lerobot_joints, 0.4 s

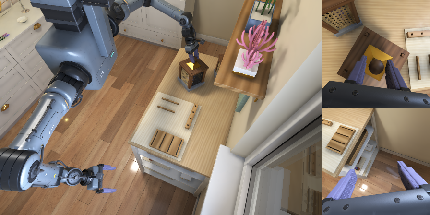R joints -31 116 -70 128 50 -2 -112, 212 -456 1062, 58 24 -77, 37 -93 -1, 94. L joints 47 77 -65 95 -50 -5 -105, 492 462 1051, 36 -17 -92, -44 -90 0, 44. Torso joints 698. Base. Camera 507 -608 2045, -13 52 -84, 97 23 -2
{"right_j1.pos": -31.1, "right_j2.pos": 115.7, "right_j3.pos": -69.5, "right_j4.pos": 128.1, "right_j5.pos": 50.1, "right_j6.pos": -1.6, "right_j7.pos": -111.9, "right_grip.pos": 100, "left_j1.pos": 46.6, "left_j2.pos": 76.9, "left_j3.pos": -64.8, "left_j4.pos": 95.0, "left_j5.pos": -50.4, "left_j6.pos": -5.0, "left_j7.pos": -105.0, "left_grip.pos": 47, "t1.pos": 698.4, "forward.pos": 0.0, "left.pos": 0.0, "turn_left.pos": 0.0}

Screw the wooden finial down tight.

{"right_j1.pos": -31.1, "right_j2.pos": 115.7, "right_j3.pos": -69.6, "right_j4.pos": 128.1, "right_j5.pos": 50.1, "right_j6.pos": -1.6, "right_j7.pos": -112.0, "right_grip.pos": 100, "left_j1.pos": 57.1, "left_j2.pos": 64.3, "left_j3.pos": -66.3, "left_j4.pos": 82.6, "left_j5.pos": -75.7, "left_j6.pos": -11.2, "left_j7.pos": -103.1, "left_grip.pos": 47, "t1.pos": 698.4, "forward.pos": 0.0, "left.pos": -0.1, "turn_left.pos": 0.0}
